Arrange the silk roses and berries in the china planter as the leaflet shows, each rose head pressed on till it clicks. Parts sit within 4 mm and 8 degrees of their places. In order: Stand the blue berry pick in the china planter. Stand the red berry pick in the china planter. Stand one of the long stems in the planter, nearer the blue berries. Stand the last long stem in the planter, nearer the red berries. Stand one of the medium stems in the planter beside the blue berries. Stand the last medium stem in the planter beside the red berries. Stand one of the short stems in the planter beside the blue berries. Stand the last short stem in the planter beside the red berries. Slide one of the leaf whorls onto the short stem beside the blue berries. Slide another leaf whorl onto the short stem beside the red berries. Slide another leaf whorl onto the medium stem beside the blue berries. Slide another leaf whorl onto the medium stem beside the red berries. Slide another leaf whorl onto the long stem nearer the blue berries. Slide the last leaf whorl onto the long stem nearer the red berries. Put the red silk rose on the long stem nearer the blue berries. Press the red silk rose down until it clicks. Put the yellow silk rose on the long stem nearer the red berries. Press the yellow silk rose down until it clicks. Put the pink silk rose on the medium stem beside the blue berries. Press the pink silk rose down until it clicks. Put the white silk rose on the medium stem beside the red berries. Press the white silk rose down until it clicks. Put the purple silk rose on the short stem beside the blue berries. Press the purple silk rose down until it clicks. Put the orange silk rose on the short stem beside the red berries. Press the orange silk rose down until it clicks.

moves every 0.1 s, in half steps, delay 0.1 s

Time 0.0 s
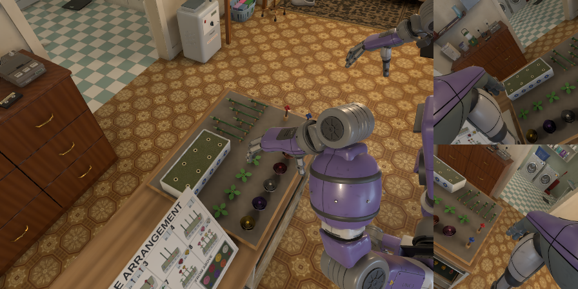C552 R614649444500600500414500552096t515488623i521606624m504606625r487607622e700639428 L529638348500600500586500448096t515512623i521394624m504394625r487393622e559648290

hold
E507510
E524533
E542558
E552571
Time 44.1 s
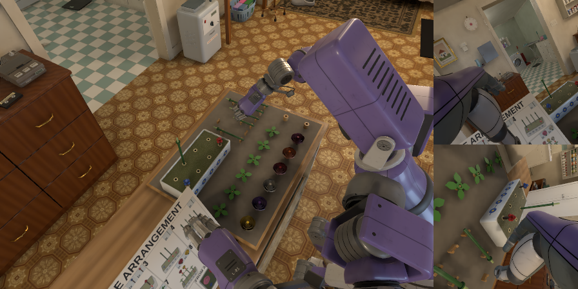C552 R512693444460583540440510420016t515525624i515568625m506544574r490540566e613655468 L494638300476588542560547436096t515512623i521394624m504394625r487393622e563654227

R502518592485506464500
R502518592483506466500
R502520592486506466500
R500524590486504466500
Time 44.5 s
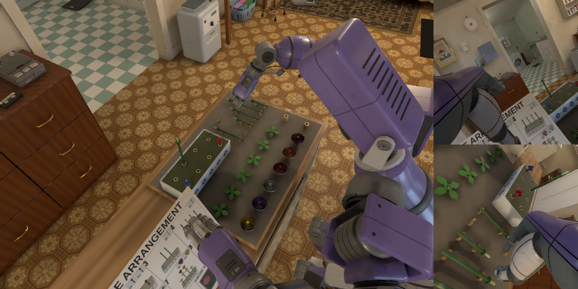C552 R513697464485594530440515421016t515525624i515568625m506544574r490540566e605655468 L494638300476588542560547436096t515512623i521394624m504394625r487393622e563654227

R500538573488504472500
R501552556492504479500
R502558533e466512490
R502552513502502496500
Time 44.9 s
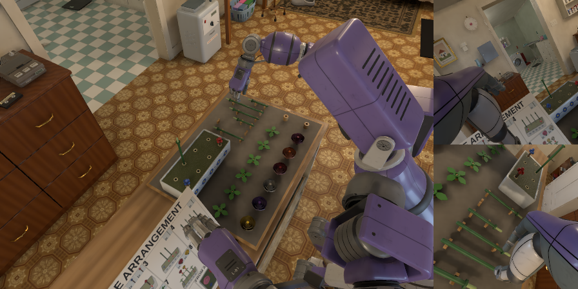C552 R514705479505598520442519421016t515525624i515568625m506544574r490540566e591656464 L494638300476588542560547436096t515512623i521394624m504394625r487393622e563654227

R501530504
R500512500
hold
R500500500
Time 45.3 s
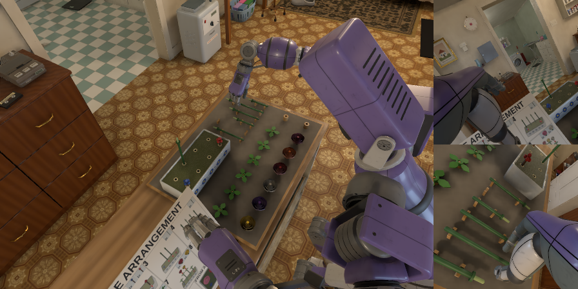C552 R515712481507598521442521421016t515525624i515568625m506544574r490540566e589658464 L494638300476588542560547436096t515512623i521394624m504394625r487393622e563654227

R501502502t500502500i500498500
R498514501t500504500i500495500
R497526500
R499526498t500504500i500495500
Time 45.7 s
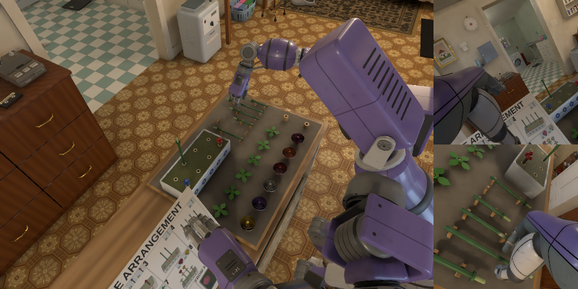C552 R515714481507598521442521421012t515528624i515565625m506544574r490540566e589659464 L494638300476588542560547436096t515512623i521394624m504394625r487393622e563654227

R500518500498500501500t500503500i500495500
R500510500t500503500i500495500
R500504500500500500500t500503500i501495500
Rt500503500i501495500
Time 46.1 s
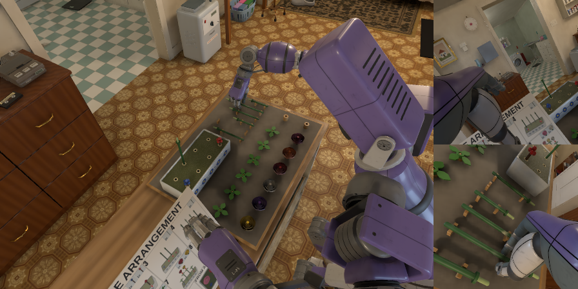C552 R514718481507598520442520421005t515532624i516559626m506544574r490540566e589661463 L494638300476588542560547436096t515512623i521394624m504394625r487393622e563654227

R500500500t500503500i501495500
Rt499503500i500495500
Rt500503501i500499500
Rt500504500
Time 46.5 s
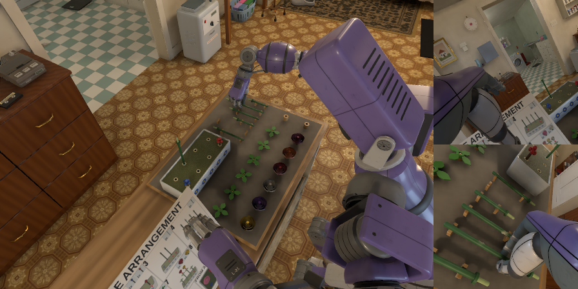C552 R514718481507598520442520421000t515535624i516555626m506544574r490540566e589661463 L494638300476588542560547436096t515512623i521394624m504394625r487393622e563654227

Rt500504500
Rt500506500
R500496500t500504499i501493498m500500499r500500499
R500482500i501492498m500500497r500500497
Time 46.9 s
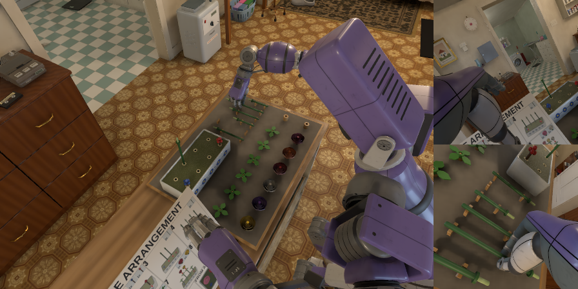C552 R515718481507598520442520421000t515538625i516557626m506544574r490540566e589661463 L494638300476588542560547436096t515512623i521394624m504394625r487393622e563654227

R499462498t500504498i501490497
R501440487502500503500t501506498i501492498m500500497r500500497
R501428474506500508500i501494498m500500497r500501498
R503428456513502518500r500501498e560468519
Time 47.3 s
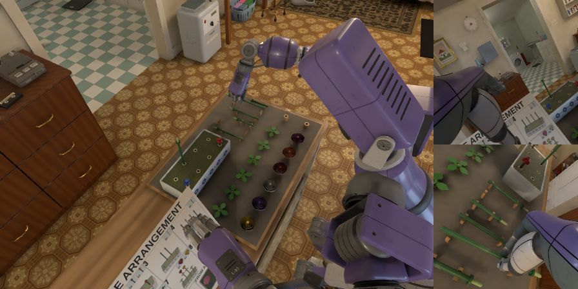C552 R514708479505598522442520421000t515537625i516554626m506544571r490540563e590658464 L494638300476588542560547436096t515512623i521394624m504394625r487393622e563654227

R504434440517502527500
R508440428519502531500
R507440424519500533500
R504438423519500533500
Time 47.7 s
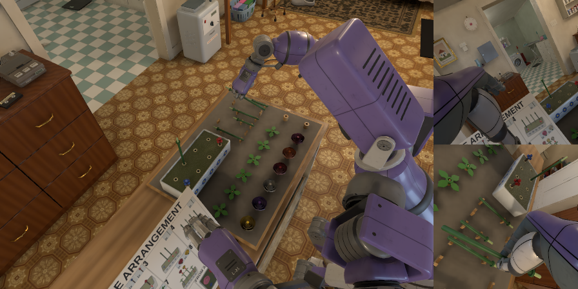C552 R515694466487593535436519425000t515537625i516554626m506544569r490541561e605653468 L494638300476588542560547436096t515512623i521394624m504394625r487393622e563654227

R504440426519500531500
R506440425519500531500
R504442426520500532500
R497444426520502532500
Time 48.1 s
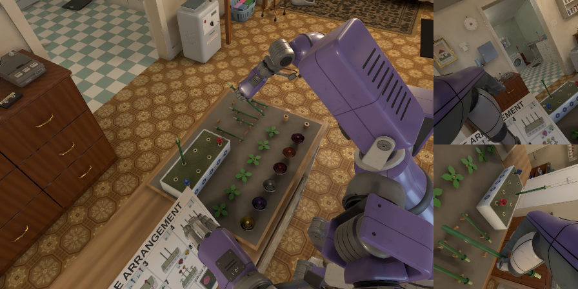C552 R515679449464579550432514428000t515537625i516554626m506544569r490541561e615650468 L494638300476588542560547436096t515512623i521394624m504394625r487393622e563654227

R488452425520502532500
R475462430520500532500
R461474435520500532500e446500497
R452484443519502531500
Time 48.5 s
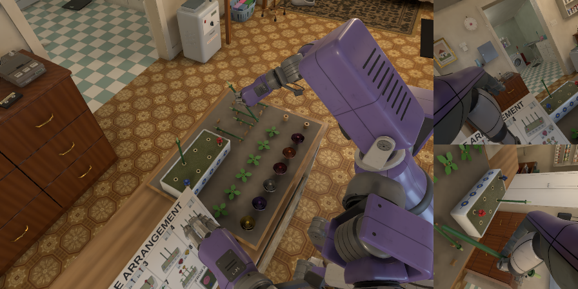C552 R511670437450562560429509431000t515537625i516554626m506544569r490541561e611650468 L494638300476588542560547436096t515512623i521394624m504394625r487393622e563654227

R445490446522502531500
R436498447522500531500
R430502449522500534500
R425506450522500534500
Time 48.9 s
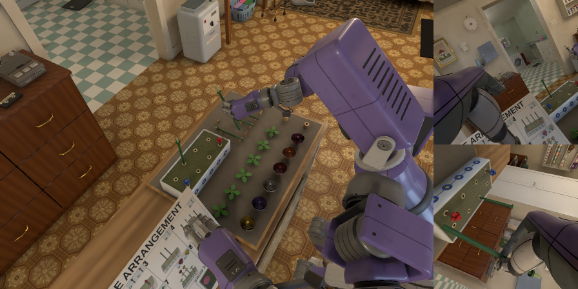C552 R497668425438540568427503432000t515537625i516554626m506544569r490541561e595653466 L494638300476588542560547436096t515512623i521394624m504394625r487393622e563654227

R423508450523500533500e415544460
R421508451522502531500e418542453
R419512452520502532500e424544448
R429528465520502528500
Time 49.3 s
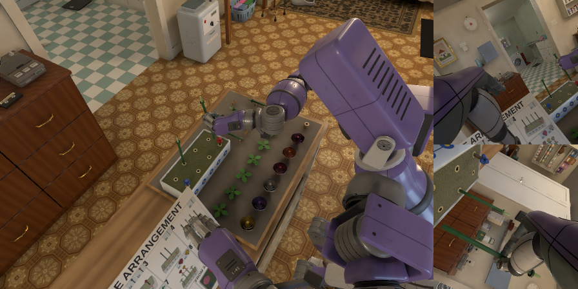C552 R478668413433510573426494433000t515537625i516554626m506544569r490541561e572665454 L494638300476588542560547436096t515512623i521394624m504394625r487393622e563653227

R441544478515500521500
R458552493
R476550505505500504500
R490532507503500500500
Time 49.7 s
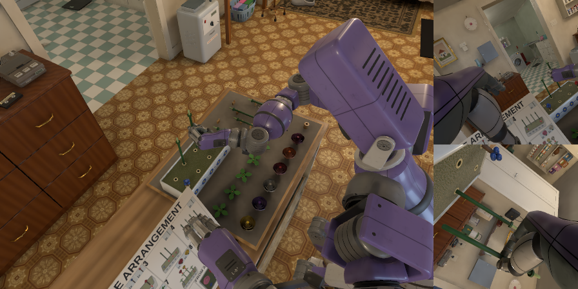C552 R469677411433498574426492433000t515537625i516554626m506544569r490541561e567673448 L494638300476588542560547436096t515512623i521394624m504394625r487393622e563653227

hold
hold
hold
R498500501
hold
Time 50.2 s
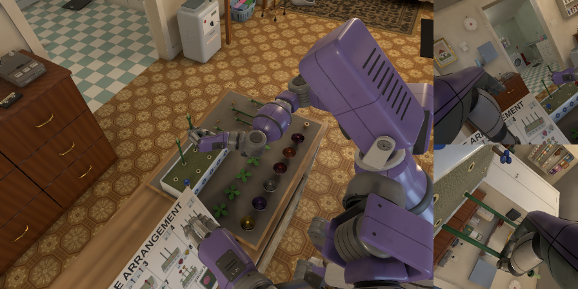C552 R469679411433498574426492433000t515537625i516554626m506544569r490541561e568674448 L494638300476588542560547436096t515512623i521394624m504394625r487393622e563654227

R500500500
hold
hold
R498504501498500501500i501495499m500500499r500500499
R496506501500500503500
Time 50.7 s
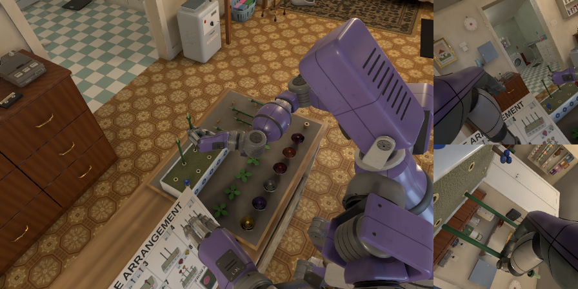C552 R469679411433498574426492433000t515537625i516554626m506544569r490541561e568675448 L494638300476588542560547436096t515512623i521394624m504394625r487393622e563654227

R497508500500500503500
R500508500
R500510500
R500510500e500498500
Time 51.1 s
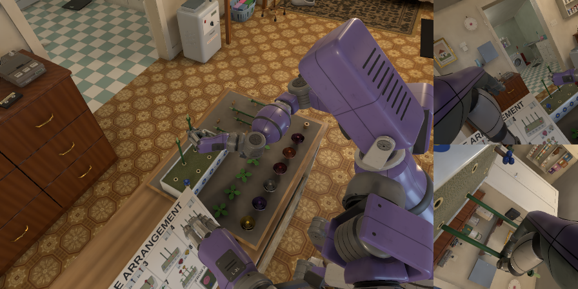C552 R468681411433498574427490433000t515537625i517554626m507544568r490541560e568676448 L494638300476588542560547436096t515512623i521394624m504394625r487393622e563654227

hold
hold
R500502500
hold
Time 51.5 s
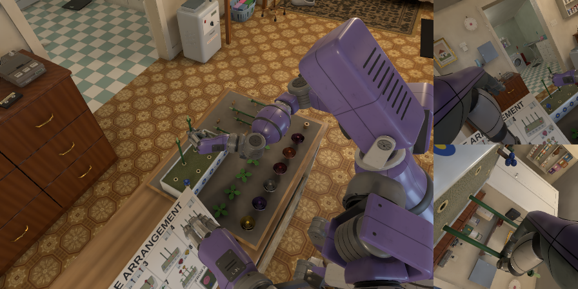C552 R468682411433498574427491433000t515537625i517554626m507544568r490541560e568676447 L494638300476588542560547436096t515512623i521394624m504394625r487393622e563653226

R500502500
R500508500
R500520500
R500532500
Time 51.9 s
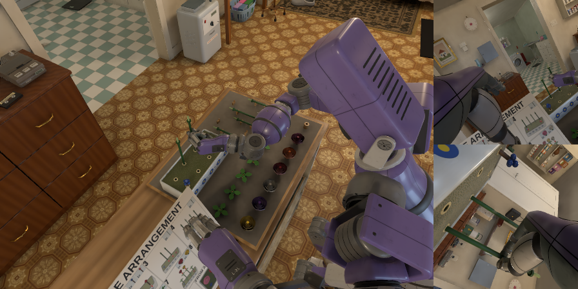C552 R468684411433498574426490433000t515537625i517554626m507544568r490541560e568677447 L494638300476588542560547436096t515512623i521394624m504394625r487393622e563653226

R500538500
R500536500
R500528500
R500514500
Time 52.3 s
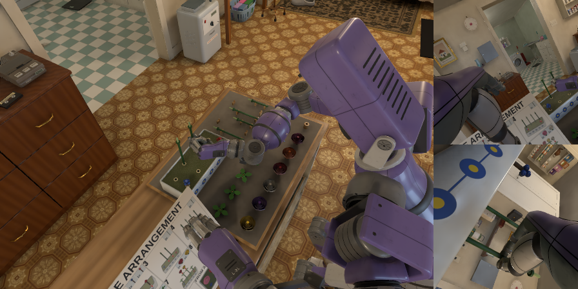C552 R468691411433498574427491433000t515537625i517554626m507544568r490541560e569680446 L494638300476588542560547436096t515512623i521394624m504394625r487393622e563653226

R500506500
hold
hold
R502500499t501505499i500496499
Rt500502500i500499500
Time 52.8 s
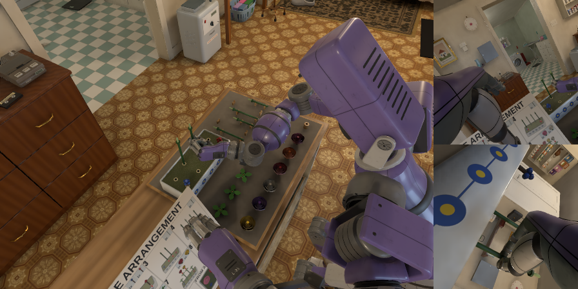C552 R468692411433498574427491433000t515537625i516554626m507544568r490541560e569681446 L494638300476588542560547436096t515512623i521394624m504394625r487393622e563653227

Rt500499500i500501500
R503498498t500499500
R516490484t500498500i500502500e497494502
R529484472499500498500t500498499i499504500e497494502
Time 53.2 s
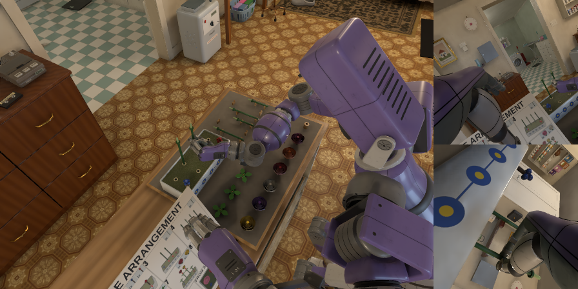C552 R469692411433498574427491433000t515534625i517554626m507544568r490541560e569681446 L494638300476588542560547436096t515512623i521394624m504394625r487393622e563653227

R544482472494498492500t500496499i499510500m500500501r500500501e506492508
R550484484487498485500t500490499i498515499m500500503r500499503e516488518
R549488497482496478500i499514499m500500505r500499504e520480525
R543492506479496473500t500495500i499508499m500499504r500499504e524472530
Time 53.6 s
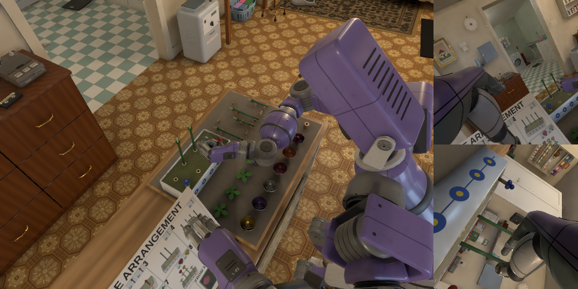C552 R478689406432508573427492432010t515528624i515563626m507544570r490540562e570680448 L494638300476588542560547436096t515512623i521394624m504394625r487393622e563653227

R544494510476496470500m500500503r500500503
R544496513475496469500
R545498515474496470500
R542496517475496471500
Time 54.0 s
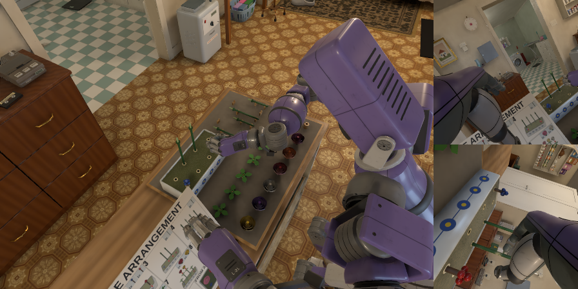C552 R489689408435538566428496431016t515525624i515568625m507544574r490540566e578672456 L494638300476588542560547436096t515512623i521394624m504394625r487393622e563654227

R537498521475496469500i500499500
R532500521475496469500
R527504525475496469500
R521504529475496469500e535460522
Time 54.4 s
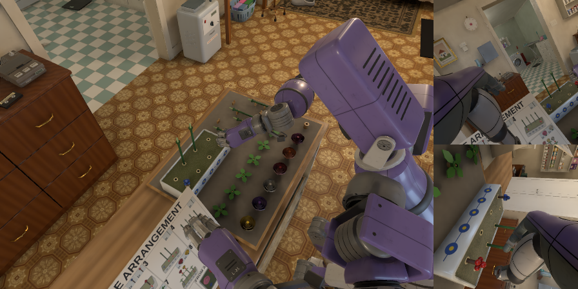C552 R497690412444562555430499429016t515525624i515568625m507544574r490540566e586665462 L494638300476588542560547436096t515512623i521394624m504394625r487393622e563654227

R516504533474496470500e536464519
R510506532474494470500e529472514
R505508535474494470500e521476509
R502510538475496469500
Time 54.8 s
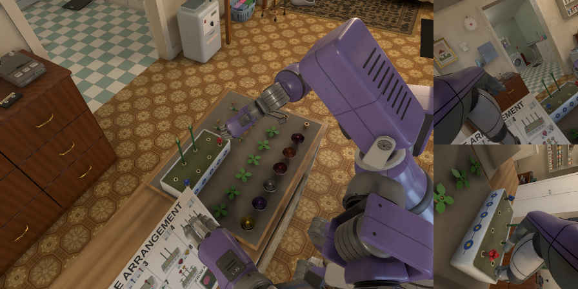C552 R499691418456580541432501426015t515525624i515568625m507544574r490540566e591659464 L494638300476588542560547436096t515512623i521394624m504394625r487393622e563653227

R497512541475496469500
R494514543475496469500
R490514544475496471500
R486516546474496470500
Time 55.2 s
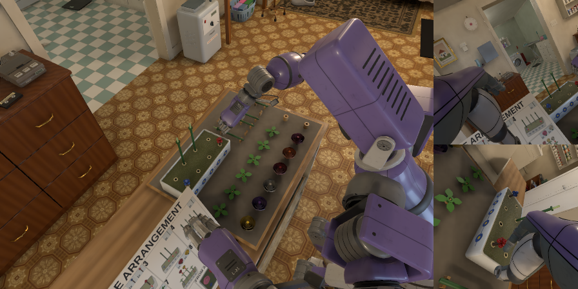C552 R499694426474593525435502424015t515525624i515568625m507544574r490540566e592657465 L494638300476588542560547436096t515512623i521394624m504394625r487393622e563654227

R486518546475496469500
R485518545476494470500
R486520542476494470500
R486526539476496470500
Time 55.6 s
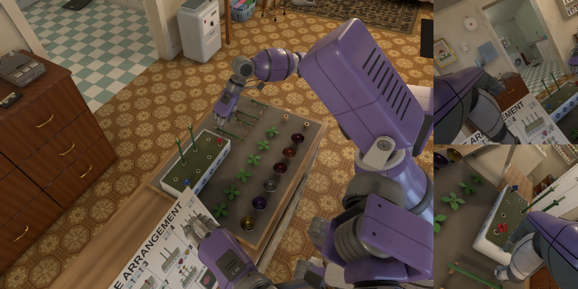C552 R497698435495600506439502421015t515525624i515568625m507544574r490540566e585658462 L494638300476588542560547436096t515512623i521394624m504394625r487393622e563654227

R488538535481498477500
R492548530486498483500
R495554521
R497552510499500496500
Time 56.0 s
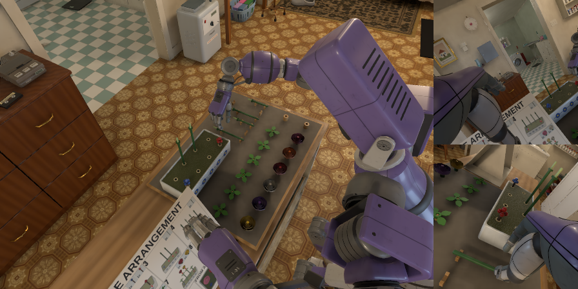C552 R496708442511599492441500419015t515525624i515568625m507544574r490540566e574663456 L494638300476588542560547436096t515512623i521394624m504394625r487393622e563654227

R500532503
hold
hold
R500514503t500503500i500497500e500498500
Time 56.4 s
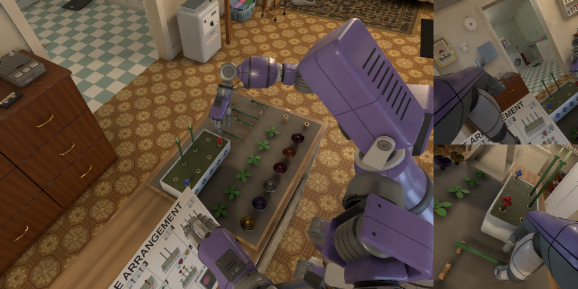C552 R496712442512599492441501419015t515525624i515568625m507544574r490540566e573665455 L494638300476588542560547436096t515512623i521394624m504394625r487393622e563654227

R500526503t500505500i500495500
R498526501i500495500
R499520498t500504500i500495500
R500512500t500504500i501495500
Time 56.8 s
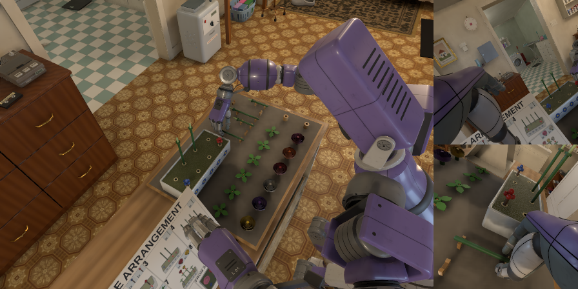C552 R495717442512599492441501419009t515530624i515563626m507544574r490540566e573665455 L494638300476588542560547436096t515512623i521394624m504394625r487393622e563654227

Rt500504500i501494500
Rt500504500i501494500
Rt500504500i500495500
Rt500504500i500496500
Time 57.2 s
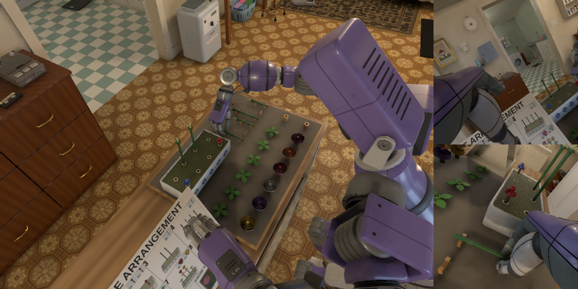C552 R495718442512599492441501419001t515534624i516557626m507544574r490540566e573666454 L494638300476588542560547436096t515512623i521394624m504394625r487393622e563654227

Rt500504500i500500499
Rt500505500i500500499
Rt500503500
Rt500503499i501492499r500500499
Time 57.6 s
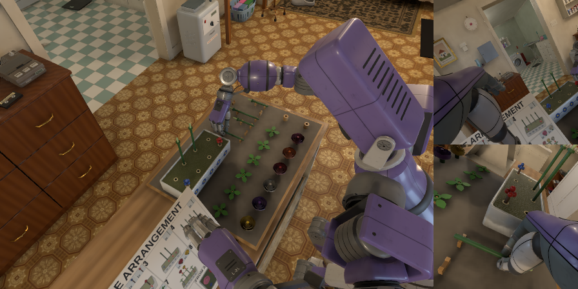C552 R496718442512599492441501419000t515538625i516558626m507544574r490540566e573666454 L494638300476588542560547436096t515512623i521394624m504394625r487393622e563654227

R500496500i501491498m500500497r500500498
R500482500r500500497
R499462498501500502500t500504498i501493498m500500497r500500497
R499442488502500506500i501496499m500500497
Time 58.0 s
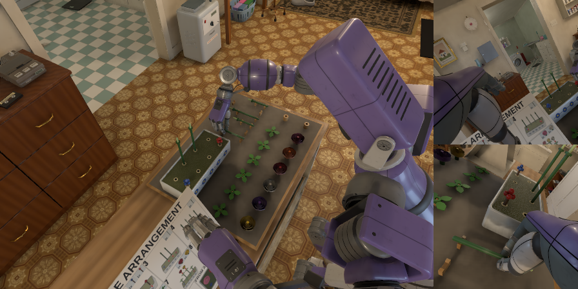C552 R495714442512599493441501420000t515536625i516554625m507544571r490540563e573665455 L494638300476588542560547436096t515512623i521394624m504394625r487393622e563654227

R501428477504500509500t501506498r500501498
R502430462509498520500
R503440449515496528500e546478526
R503444439516496533500e545474525
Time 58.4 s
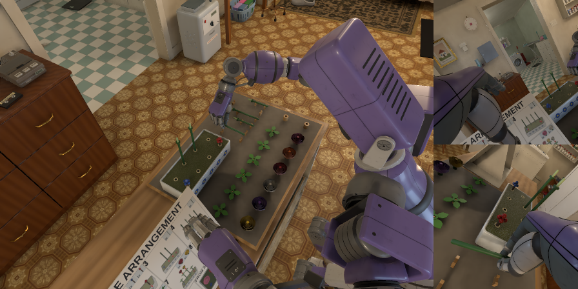C552 R495700435498600500442499419000t515537624i517554626m507544569r490541561e580660460 L494638300476588542560547436096t515512623i521394624m504394625r487393622e563653227

R503444434516496533500e536478519
R503444432515496536500
R504444433515496536500
R504446433514496534500
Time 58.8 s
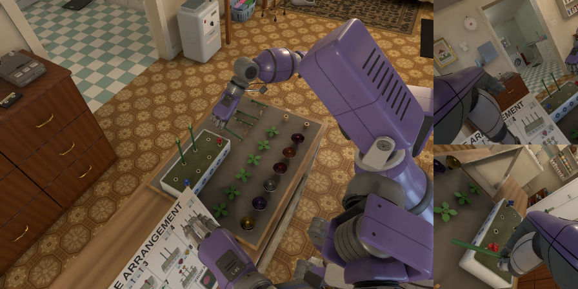C552 R495688422473595512445495417000t515537624i517554626m507544569r490541561e586656463 L494638300476588542560547436096t515512623i521394624m504394625r487393622e563654227

R501448436516496533500
R493452434517496534500
R485458434516496533500
R475468437517496534500
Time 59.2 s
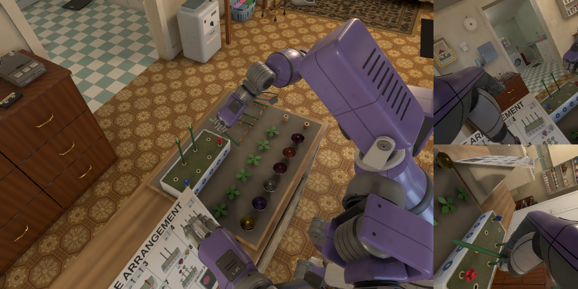C552 R493678410453585521448492415000t515537624i517554626m507544569r490541561e586653463 L494638300476588542560547436096t515512623i521394624m504394625r487393622e563654227

R465478444517496534500
R457488447517496534500e459508480
R454492452517496534500
R449496455517496534500
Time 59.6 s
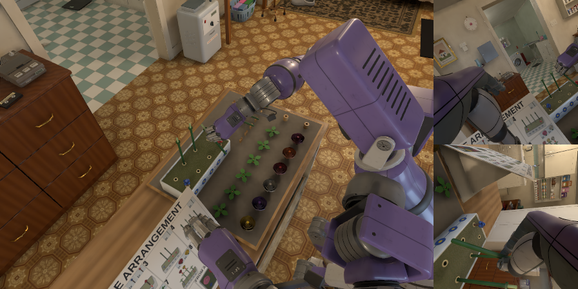C552 R483673397431565530453491412000t515537624i517554626m507544569r490541561e576655458 L494638300476588542560547436096t515512623i521394624m504394625r487393622e563654227

R443500454517496534500t502505499i500496499
R435506453518496536500
R433508454518496536500
R433510457517496534500
